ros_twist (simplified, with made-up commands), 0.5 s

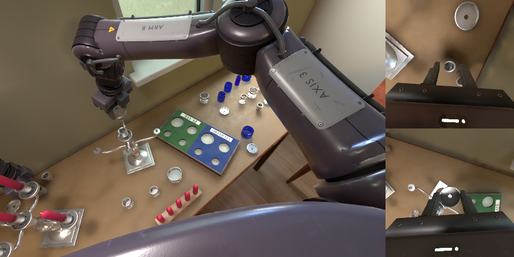R 560 139 1027, 18 19 -97, 74 -68 0, 45. L 437 496 830, 0 -1 -100, 84 54 0, 43. Base. Camera 125 -13 1498, 54 -13 -83, -24 -97 0

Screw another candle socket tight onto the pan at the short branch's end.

right_twist: {linear: {x: 0.011, y: 0.009, z: -0.048}, angular: {x: 0.00, y: 0.00, z: 0.00}}
right_gripper: {position: 0.036}
left_twist: {linear: {x: -0.001, y: 0.000, z: -0.042}, angular: {x: 0.02, y: 0.00, z: 0.00}}
left_gripper: {position: 0.043}
cmd_vel: {linear: {x: 0.000, y: 0.000}, angular: {z: 0.000}}
